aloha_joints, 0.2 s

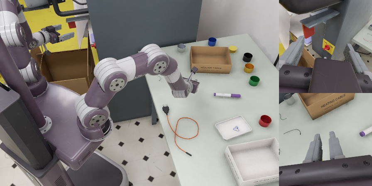R joints 28 35 43 79 133 40 19, 595 -347 98, 84 10 -53, 12 -99 0, 20. L joints 49 13 32 128 -54 -70 2, 433 356 245, 96 -6 -27, -8 -99 -7, 94. Torso joints 650. Base. Camera -290 -677 1056, 53 40 -75, 57 -82 -4
[0.854, 0.222, 0.566, 2.229, -0.949, -1.220, 0.033, 1.00, 0.480, 0.617, 0.758, 1.371, 2.314, 0.705, 0.340, 0.21, 0.650, 0.000, 0.000, 0.000]

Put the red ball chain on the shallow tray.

[0.855, 0.222, 0.565, 2.228, -0.951, -1.220, 0.033, 1.00, 0.390, 0.642, 0.735, 1.356, 2.235, 0.714, 0.380, 0.21, 0.650, 0.000, 0.000, 0.000]
